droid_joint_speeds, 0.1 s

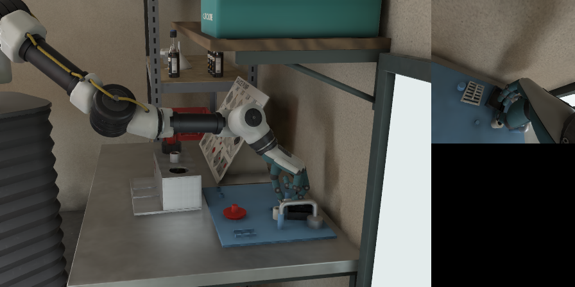R joints 22 47 52 22 -53 37, 428 -715 62, 0 0 -100, 56 -83 0, 19, tips 15 30 124, 24 64 125, 6 64 125, -10 40 66, -22 39 60. Torso joints 394. Base. Camera -487 -1278 517, 72 63 -29, 66 -75 0

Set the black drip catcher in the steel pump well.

[0.20, -0.13, -0.42, -0.07, 0.26, -0.22, 0.80, 0.000, 0.000, 0.000, 0.000, 0.000, 0.000, 0.000, 0.000, 0.000, 0.000, 0.000, 0.000, 0.000, 0.000, 0.000, 0.000, 0.000, 0.000, 0.00]
